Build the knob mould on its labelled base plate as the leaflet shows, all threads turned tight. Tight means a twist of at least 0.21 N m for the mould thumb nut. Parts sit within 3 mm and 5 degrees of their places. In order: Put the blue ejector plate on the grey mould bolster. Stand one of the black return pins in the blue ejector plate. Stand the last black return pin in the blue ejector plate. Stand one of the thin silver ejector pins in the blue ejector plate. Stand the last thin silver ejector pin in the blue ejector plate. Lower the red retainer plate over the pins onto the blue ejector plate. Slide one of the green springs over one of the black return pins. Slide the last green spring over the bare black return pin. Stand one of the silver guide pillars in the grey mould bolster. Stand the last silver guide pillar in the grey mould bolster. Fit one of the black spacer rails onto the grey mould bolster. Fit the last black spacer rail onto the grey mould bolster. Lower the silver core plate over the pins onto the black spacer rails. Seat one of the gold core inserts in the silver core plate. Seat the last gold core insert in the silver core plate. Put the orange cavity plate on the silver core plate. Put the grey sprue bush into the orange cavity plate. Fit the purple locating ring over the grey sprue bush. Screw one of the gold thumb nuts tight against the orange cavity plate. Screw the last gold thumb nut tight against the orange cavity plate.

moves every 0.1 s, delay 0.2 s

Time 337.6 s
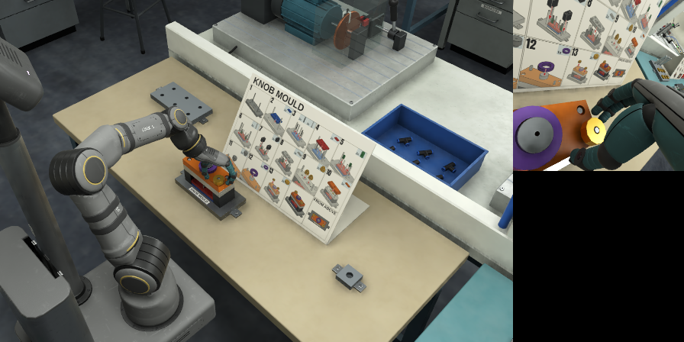C546 R471760495501600500598499481049t511504604i518566606m504565605e409689431

R501498496499489501500t502506500
R501499497499477501500t501503500
R501499499500469500500
R501500499500466500500
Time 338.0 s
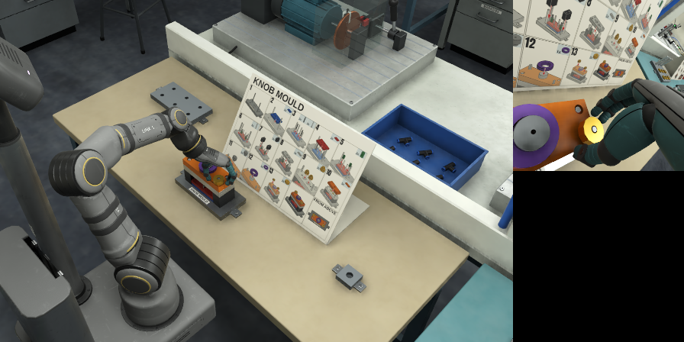C546 R471760494500600500599500484039t512513605i518564605m504564605e410689429

R501500500500466500500
R501500500500466500500
R501500500500466500500
R501501500500468500500
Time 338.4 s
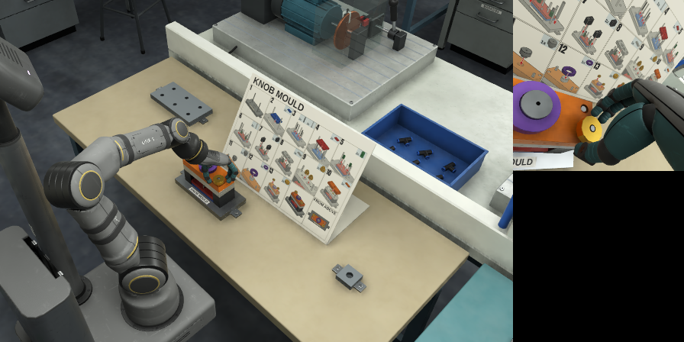C546 R471760493500600500597500525037t513514604i518564605m504564605e410688419

R501501500500478500500
R501501500
hold
R501500500
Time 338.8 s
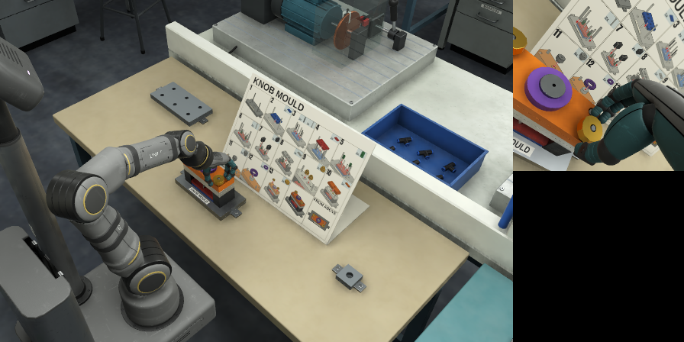C546 R471760493500600500579500561037t513514604i518564605m504564605e414687412

hold
hold
Rt500505500i500495500m500495500
Rt500511500i500490500m500489500
R500500500501500500500t500507500i500493500m500493500
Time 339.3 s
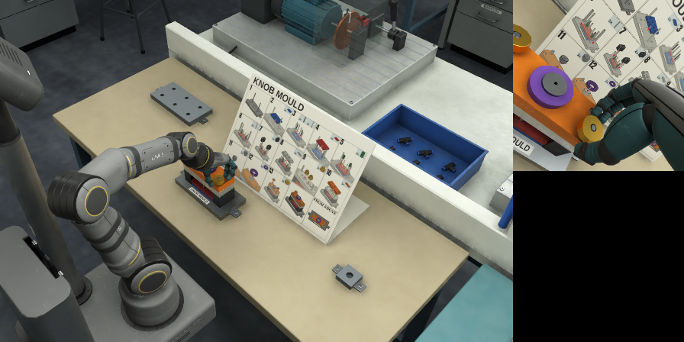C546 R471760493500600500579500561036t513515605i518563605m504564605e414687412

Rt501508498i500496499m500498499
Rt501515495i499492497m500499498
R501500500t502523492i499486495m500495497
hold
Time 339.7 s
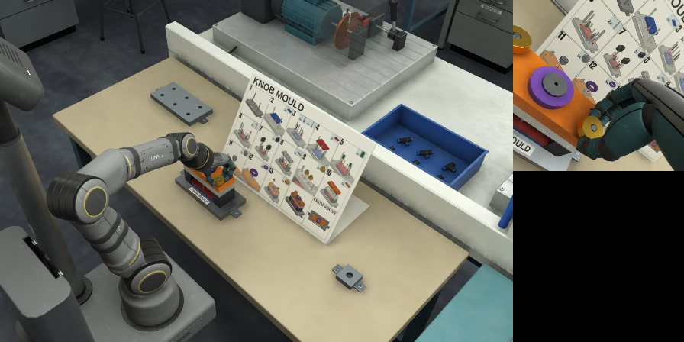C546 R471760493500600501579499561024t513522604i518558605m504558604e414687411

Rt502522492i500484495m500493498
Rt503525491i500483495m500493498
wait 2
R502500500500504500500
R502500500500508500500
R501500500500510500500
R501500500500511500500
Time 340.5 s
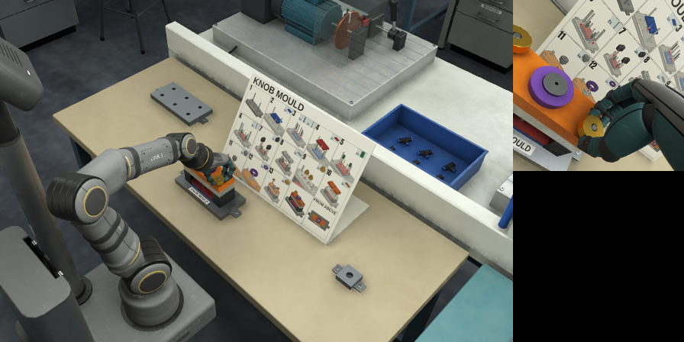C546 R471760493500600500581499559022t513522604i519557605m503556604e413687412

R502500500500511500500
R502500500500511500500
hold
Rt507526490i497484494
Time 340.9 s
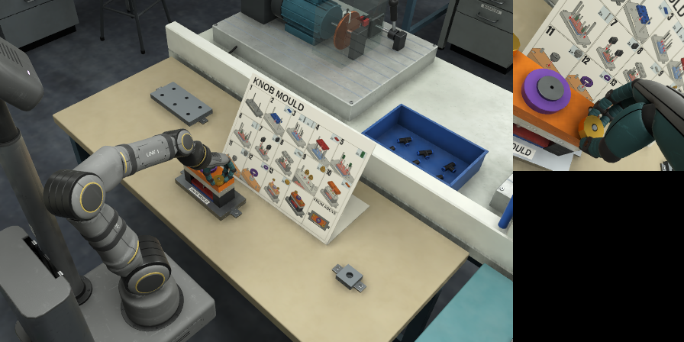C546 R470760493501600501588499548022t510522604i519557605m503556604e411687415

hold
hold
R502499499500505500500
R502499499500508500500
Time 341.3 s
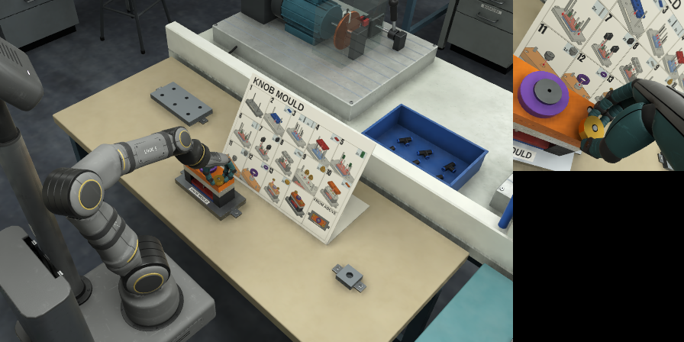C546 R471760494501600500590499544022t510522604i518557605m503556604e411688415

R502500499500511500500
R502500499500511501500
R502500500500512501500t509526490
R501499500500511500500
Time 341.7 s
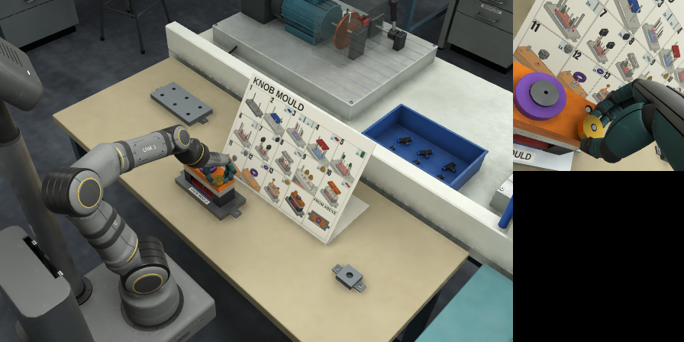C546 R471760493501600500594499535022t510522604i517557605m503556604e410688417

hold
R501500500500503500500
hold
hold
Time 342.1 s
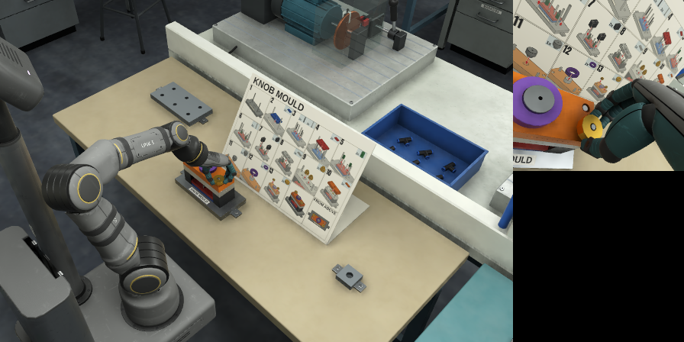C546 R471760493501600500597499525021t509523604i517557605m503555604e409688419

R501499501500505500500t511526490i499483494m500496499
R501499501500509500500
R501500501500511500500
R501500501500511500500
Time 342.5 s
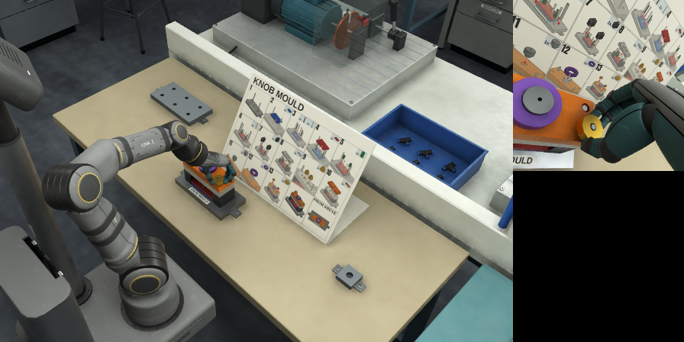C546 R471760493501600500598499520021t509523604i517557605m503555604e409688420

R501500501500512500500
R501499501500512501500t514526490
hold
R501499503500504500500
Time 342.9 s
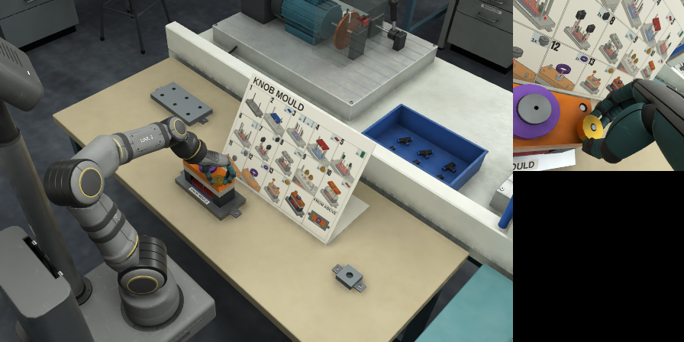C546 R471760493501600500600499508020t508523603i517557605m503554604e409688422

R501500503
hold
hold
R501499503500504500500t515526489i500482494m500498499
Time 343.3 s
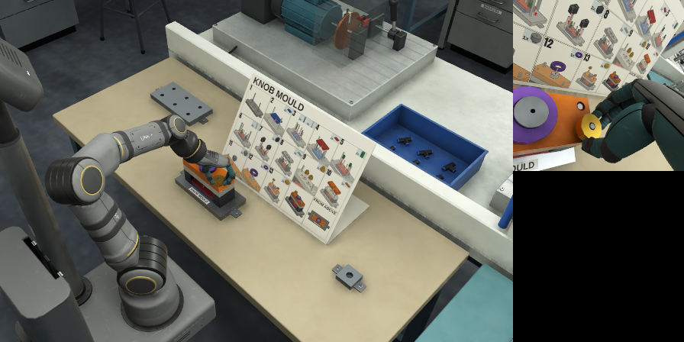C546 R471760493501600500600499503020t508523604i516557605m503554604e410688424

R501499504500508500500
R501499504501511500500
R501499505501511500500
R501500505501511501500
R501500505500511501500t517526489
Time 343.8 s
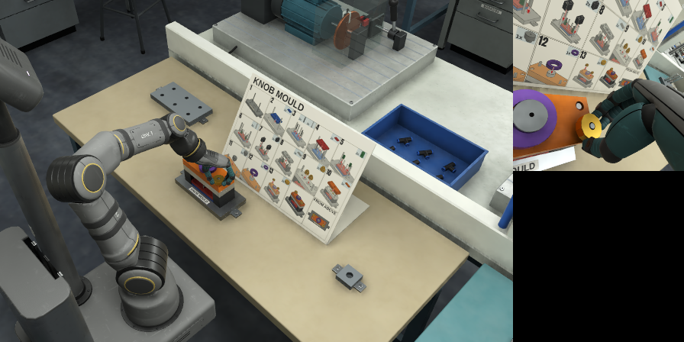C546 R471760493501600500600499494019t508524603i516557605m503554604e410688426

hold
hold
R501499504501501500500
hold
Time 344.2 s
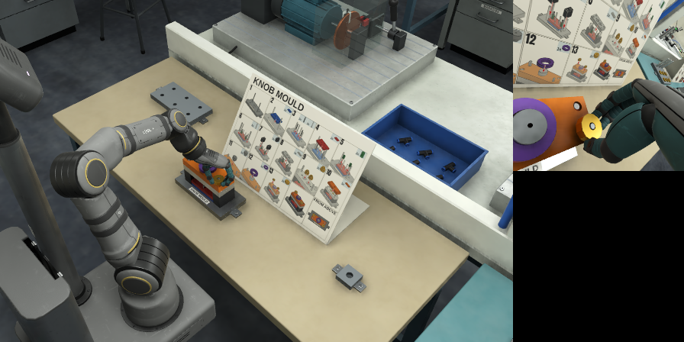C546 R471760493500600499599500483019t506524603i516557605m503554603e411689429

hold
Rt512520493i500486496m500499500
R501498505t506507499i500495499
Rt500499500i500501500m500501500
R501497504t501498500i500501500m500501500
